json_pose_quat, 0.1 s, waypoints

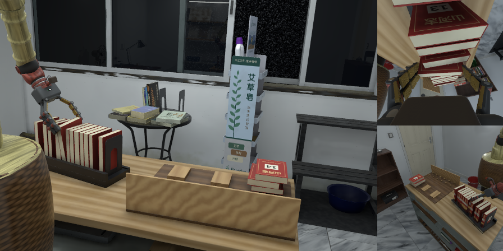R 628 74 192, -7 -63 -77, 94 -30 15, 112. Base. Camera -595 -602 588, 95 15 -27, 17 -98 5
{"arm": {"position": [0.628, 0.074, 0.192], "rotation": [0.251, 0.773, 0.538, -0.223], "gripper": 0.112}, "base": [0.000, 0.000, 0.000]}

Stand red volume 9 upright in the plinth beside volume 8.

{"arm": {"position": [0.628, 0.074, 0.182], "rotation": [0.251, 0.773, 0.538, -0.221], "gripper": 0.103}, "base": [0.000, -0.001, 0.000]}
